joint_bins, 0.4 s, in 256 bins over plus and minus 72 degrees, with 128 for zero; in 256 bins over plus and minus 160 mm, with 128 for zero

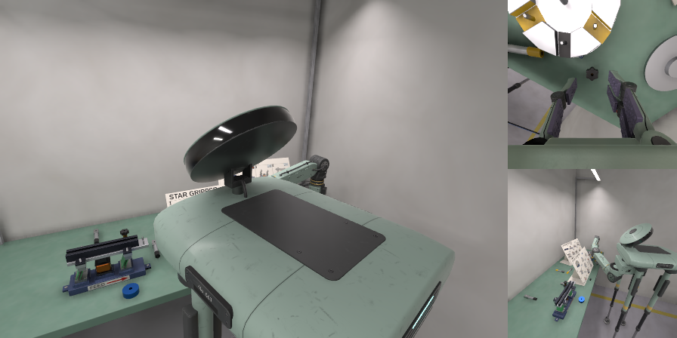R joints 52 105 87 47 -99 -102 57, 378 -648 955, 0 0 -100, 37 -93 0, 53. Torso joints 603. Base. Camera -287 360 1580, 69 -64 -33, -67 -74 3

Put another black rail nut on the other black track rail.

126 123 128 134 131 132 125 82 128 128 128 128
